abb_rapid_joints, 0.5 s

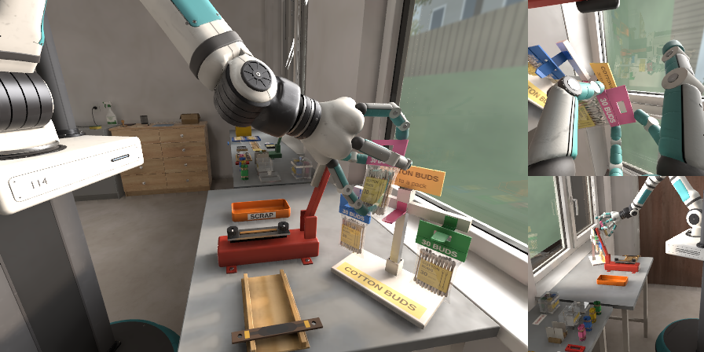R joints 3 29 112 -56 -38 95, 748 97 288, 79 47 -39, 61 -65 45, 68, tips 0 -42 147, 98 -32 141, 22 32 146, -27 37 147, -98 -32 140. Torso joints 656. Base. Camera 660 -343 386, -25 92 -32, 97 25 -2
MoveAbsJ [2.7,29.1,112.0,-55.5,-38.3,95.0], vmax, fine, tool0;
g_MoveTo 68.2;
Set_thumb [0.0,-41.7,146.6];
Set_index [97.6,-31.9,141.0];
Set_middle [21.8,32.0,145.8];
Set_ring [-27.0,37.1,147.4];
Set_little [-97.6,-31.6,140.4];
Set_torso [656.3];
Set_base [0.0,0.0,0.0];

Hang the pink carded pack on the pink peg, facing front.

MoveAbsJ [13.3,55.3,96.6,-69.0,-70.1,97.0], vmax, fine, tool0;
g_MoveTo 53.2;
Set_thumb [0.0,-36.8,145.4];
Set_index [97.5,-32.0,141.0];
Set_middle [20.9,32.3,145.8];
Set_ring [-22.8,30.5,145.9];
Set_little [-97.1,-31.5,140.7];
Set_base [-0.1,0.0,0.0];
